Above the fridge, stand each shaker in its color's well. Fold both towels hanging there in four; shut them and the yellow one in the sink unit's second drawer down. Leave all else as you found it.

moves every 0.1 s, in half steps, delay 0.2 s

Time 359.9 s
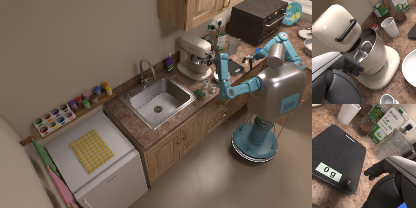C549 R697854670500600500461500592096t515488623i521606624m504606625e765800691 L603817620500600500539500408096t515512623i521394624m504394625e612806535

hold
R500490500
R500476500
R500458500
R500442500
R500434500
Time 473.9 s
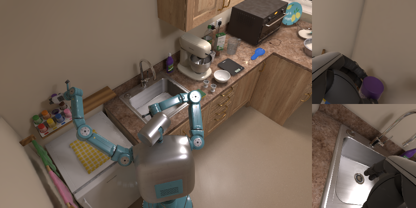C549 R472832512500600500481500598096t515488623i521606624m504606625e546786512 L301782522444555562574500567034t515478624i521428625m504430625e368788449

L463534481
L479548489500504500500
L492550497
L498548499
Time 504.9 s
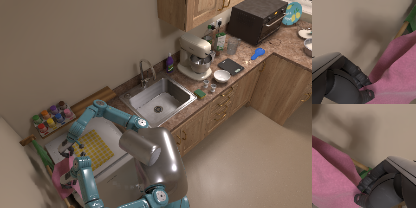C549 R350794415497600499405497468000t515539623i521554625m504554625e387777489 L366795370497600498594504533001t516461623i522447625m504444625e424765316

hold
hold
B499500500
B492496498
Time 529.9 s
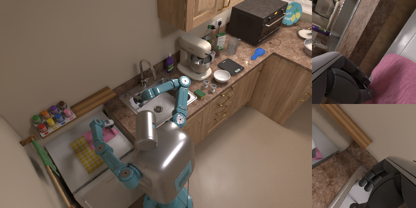C549 R447820532494600507431491572036t515521624i521572625m504573625e531785546 L379879523482595525422501438002t516460624i521443625m505444625e394821435

Le496490500
hold
hold
Li499506498
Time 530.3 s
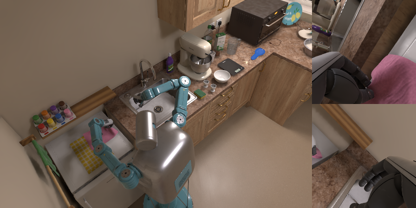C549 R447820532494600507431491572036t515521624i521572625m504573625e531785546 L378876523482595525422502438001t516460624i521443625m504444625e392820434

hold
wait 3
L498494496
L494486494
L488476490501500503500
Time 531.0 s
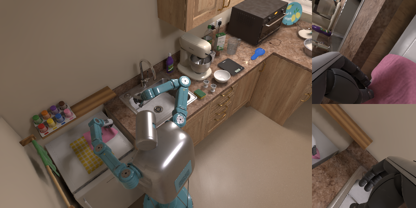C549 R447820532494600507431491572036t515521624i521572625m504573625e531785546 L378876523482595525422502438001t516460624i521443625m504444625e392819434

L484470487
L483468486502500504500
L484468485
L482468484501500503500
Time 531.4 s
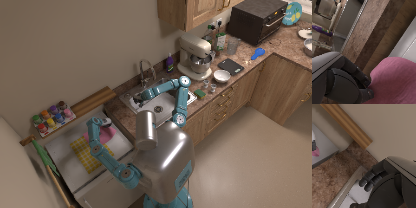C549 R447820532494600507431491572036t515521624i521572625m504573625e531785546 L376870521480595526422501438001t516460624i521443625m504444625e388818430

L479470484501500503500
L476476482502500501500
L474480478503500502500
L474480478
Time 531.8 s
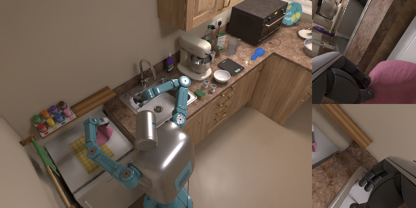C549 R447820532494600507431491572036t515521624i521572625m504573625e531785546 L371864517478594527422499438001t516460624i521443625m504444625e383815426

L474480478502500501500
L474482478502500501500
L471486479502500501500
L469496478504500500500
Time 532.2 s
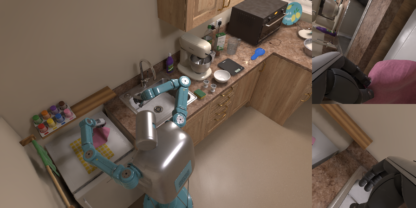C549 R447820532494600507431491572036t515521624i521572625m504573625e531785546 L366860513477593528422500438001t516460624i521443625m504444625e379814421

L470506476506502499500
L470512476504502498500
L470512476504502498500
L470512476504502498500
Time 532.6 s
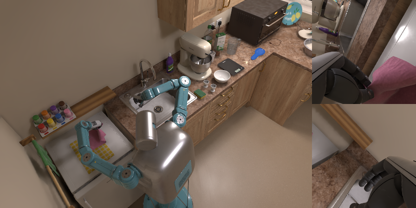C549 R447820532494600507431491572036t515521624i521572625m504573625e531785546 L359859508478592531421502439001t516460624i521443625m504444625e377814416

L469512475506502499500e493504486
L469516478506502499500e495504490
L471520479506502499500
L474524481505502496500
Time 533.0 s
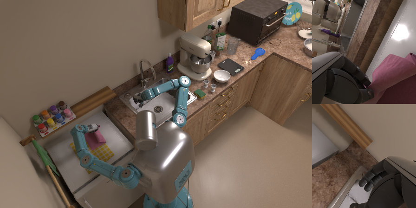C549 R447820532494600507431491572036t515521624i521572625m504573625e531785546 L352862503479591535420505440001t516460624i521443625m504444625e375816413

L476526482505502496500
L478528483506502499500
L478526483506502499500
L478524483
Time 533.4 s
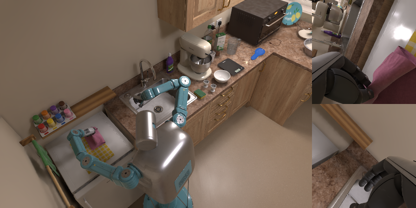C549 R447820532494600507431491572036t515521624i521572625m504573625e531785546 L347867499482590539419509441001t515460624i521443625m504444625e376818413

L480522487503502499500
L487516491
L492510495
L495504497500500500500
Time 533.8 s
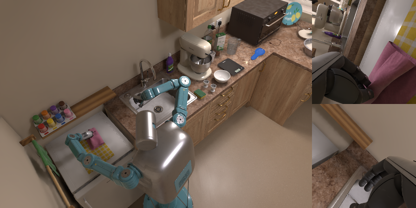C549 R447820532494600507431491572036t515521624i521572625m504573625e531785546 L343872496483589542419512443001t515460624i521443625m504444625e377820415

hold
hold
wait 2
L504496505
L509490508
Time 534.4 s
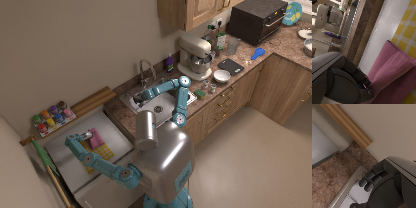C549 R447820532494600507431491572036t515521624i521572625m504573625e531785546 L342873496483589542419512443001t515460624i521443625m504444625e378820417

L517484514497498501500
L525480516
L529478518496498502500
L527478520496498502500
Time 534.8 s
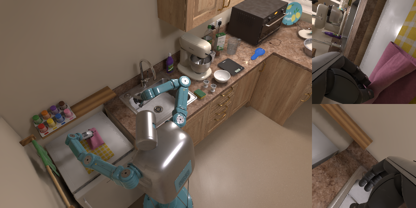C549 R447820532494600507431491572036t515521624i521572625m504573625e531785546 L344871497483590541419511442001t515460624i521443625m504444625e377820415

L526476522496498502500
L526478522496498500500
L529482521
L531486522497500501500e500488507
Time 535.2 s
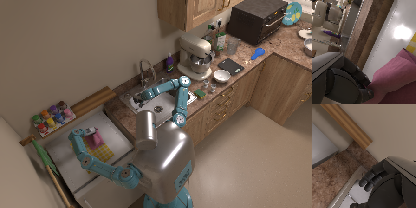C549 R447820532494600507431491572036t515521624i521572625m504573625e531785546 L350866501481590538420508441001t515460624i521443625m504444625e376819413

L528490523497500501500e502488511
L530492524498500499500e506492513
L533496523499500497500
L533496523499500497500
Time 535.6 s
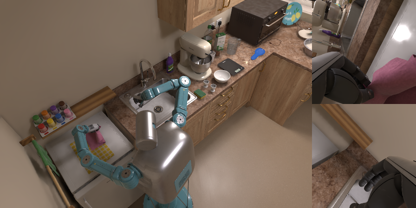C549 R447820532494600507431491572036t515521624i521572625m504573625e531785546 L356863506480591536420506440001t515460624i521443625m504444625e376817414

L530496524498500499500
L528498523498500499500
L512504510501500498500
L493510496504502498500
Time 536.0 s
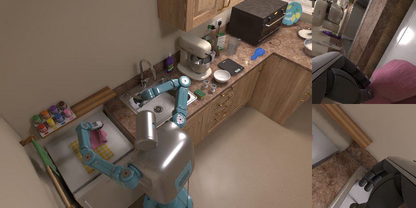C549 R447820532494600507431491572036t515521624i521572625m504573625e531785546 L363862511482592535420507440001t515460624i521443625m504444625e378816418

L481516485505502496500
L474520481505502496500
L471522479507502497500
L471522479507504497500
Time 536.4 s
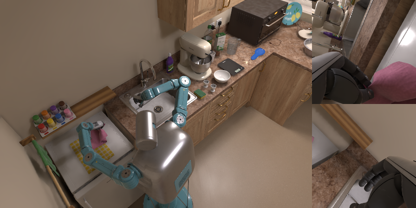C549 R447820532494600507431491572036t515521624i521572625m504573625e531785546 L363864511484592537420509441001t515460624i521443625m504444625e378818418

L474522478506502499500
L474522481506502502500
L473522480504502500500
L473522480506502499500
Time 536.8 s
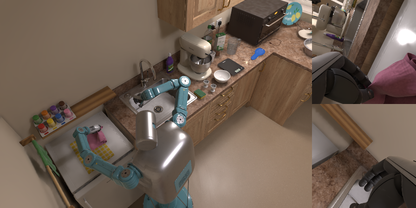C549 R447820532494600507431491572036t515521624i521572625m504573625e531785546 L357868507486590541419514443001t515460624i521443625m504444625e378821416

L473522483504500500500
L474524481503500502500
L477520480505500503500
L480518483
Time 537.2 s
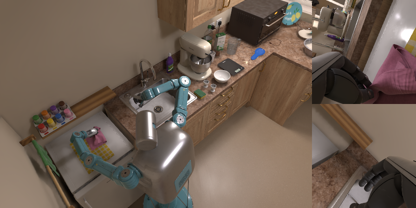C549 R447820532494600507431491572036t515521624i521572625m504573625e531785546 L351873503487588545418516444001t515460624i521443625m504444625e379823417

L484512487502500501500
L492506495501500503500
L495504497
L497502498500500500500
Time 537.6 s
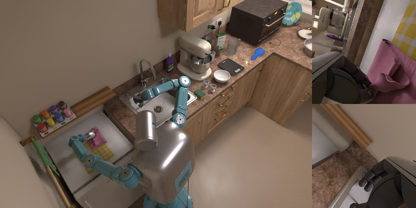C549 R447820532494600507431491572036t515521624i521572625m504573625e531785546 L347877499486587547418516445001t515460624i521443625m504444625e380824417

L500500500
hold
hold
hold
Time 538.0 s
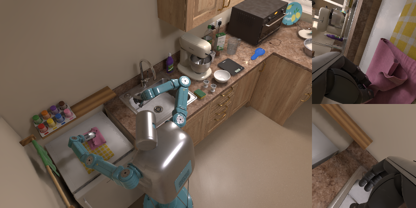C549 R447820532494600507431491572036t515521624i521572625m504573625e531785546 L346877499485587547418516445001t515460624i521443625m504444625e380824417

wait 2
L497500498499500502500t500496498i500504498m500501499
L496502495498498503500t500504500i500498500m500495501
L491502492497496508500t500513501i500490500m500489501
L488504490496494509500t500515501i500488501m500488501
L486504489496494509500i500491500
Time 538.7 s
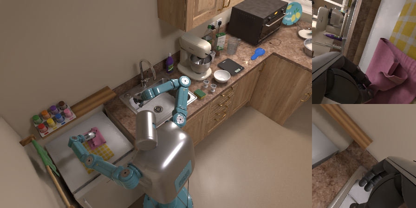C549 R447820532494600507431491572036t515521624i521572625m504573625e531785546 L346877499484587546418514444003t515460624i521443625m504443625e379824416

L488504490496494509500
L489502488497496508500e487496475
L487502487497496508500
L486502489497496508500
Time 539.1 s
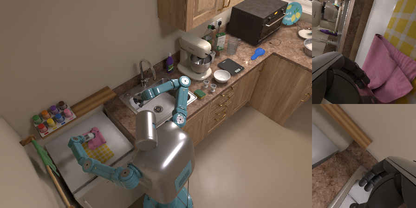C549 R447820532494600507431491572036t515521624i521572625m504573625e531785546 L342878496475587543420507441028t515475625i521431625m504431626e376826410

L486502489497496508500
L486502489498496506500
L484500487500496507500
L487500487500496507500
